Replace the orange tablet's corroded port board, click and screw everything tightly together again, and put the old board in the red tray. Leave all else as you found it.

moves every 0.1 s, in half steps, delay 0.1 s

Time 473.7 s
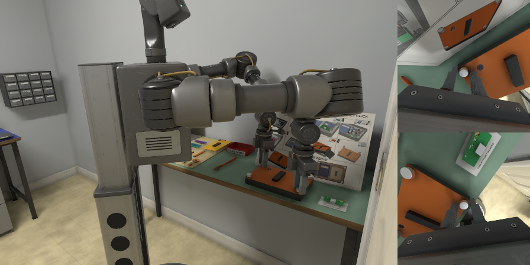C517 R584616441500600500489500401030e575522386 L566616496500600500488500401030e552510543

R498500501500622500500 L498500501500620500500
R500500500500622500500e499496504 L500500500498622499500e498498501
R498502499498622501500e501502502 L500502500498622501500
R500498500498622501500e501500502 L501498502500624500500e498506507
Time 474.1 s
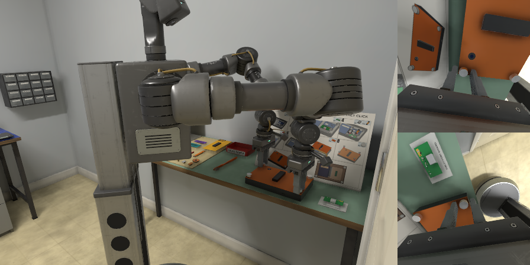C517 R584617441500600500415500447030e575522387 L566617496500600500416500447030e552508541

R500498500500622500500e500496500 L500496500499622498500
R500500500500622500500 L500500500500622500500
R500500500500620500500e500498500 L500500500500620500500e501504502
R500500500500620500470 L500500500500620500470
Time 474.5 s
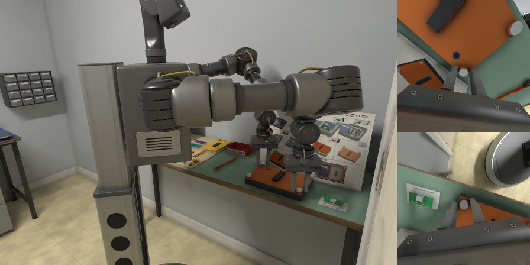C517 R584616441500600500405500533030e575522387 L566616496500600500406500533030e552508541

R500500500500588500500 L501500502500586500500
R498500501500538500500 L500500500500538500500
hold
R500498500500498500500e501492502
